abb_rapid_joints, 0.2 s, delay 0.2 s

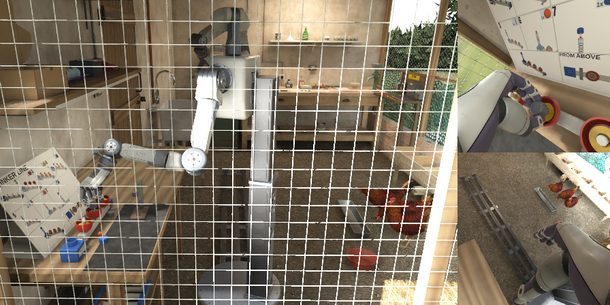R joints -17 142 51 139 -48 99 28, 300 -252 1350, 38 -8 -92, -61 -77 -18, 96, tips 15 -12 123, 21 106 124, 4 106 125, -13 107 122, -28 104 102. L joints -4 32 16 96 2 -80 57, 431 570 953, -1 0 -100, -38 -92 0, 20, tips 15 -28 124, 24 -64 125, 6 -63 125, -10 -43 56, -22 -42 51. Torso joints 894. Base. Camera -456 1618 1571, 29 -91 -31, -95 -31 1
T_ROB_R: MoveAbsJ [-17.5,141.7,50.7,139.1,-48.2,98.5,27.6], vmax, fine, tool0;
T_ROB_R: g_MoveTo 96.0;
T_ROB_R: Set_thumb [15.0,-12.1,123.1];
T_ROB_R: Set_index [21.1,105.6,124.2];
T_ROB_R: Set_middle [4.0,106.3,125.3];
T_ROB_R: Set_ring [-12.5,106.7,121.6];
T_ROB_R: Set_little [-28.1,104.4,102.2];
T_ROB_L: MoveAbsJ [-4.2,32.4,16.4,96.3,1.7,-79.8,57.2], vmax, fine, tool0;
T_ROB_L: g_MoveTo 20.1;
T_ROB_L: Set_thumb [15.1,-28.2,124.3];
T_ROB_L: Set_index [24.2,-63.7,125.5];
T_ROB_L: Set_middle [5.9,-62.9,125.2];
T_ROB_L: Set_ring [-9.8,-43.1,56.2];
T_ROB_L: Set_little [-21.7,-41.6,51.2];
Set_torso [894.2];
Set_base [0.0,0.0,0.0];

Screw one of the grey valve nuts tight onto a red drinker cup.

T_ROB_R: MoveAbsJ [-17.5,141.7,50.6,139.0,-48.4,98.6,27.6], vmax, fine, tool0;
T_ROB_L: MoveAbsJ [-18.8,48.3,17.6,93.2,42.3,-50.5,14.2], vmax, fine, tool0;
T_ROB_L: g_MoveTo 5.4;
T_ROB_L: Set_thumb [16.9,-46.0,119.3];
T_ROB_L: Set_index [22.6,-53.8,122.6];
T_ROB_L: Set_middle [5.8,-56.6,122.8];
T_ROB_L: Set_ring [-10.0,-42.6,55.8];
T_ROB_L: Set_little [-21.0,-40.7,51.8];
Set_base [0.0,0.1,0.0];
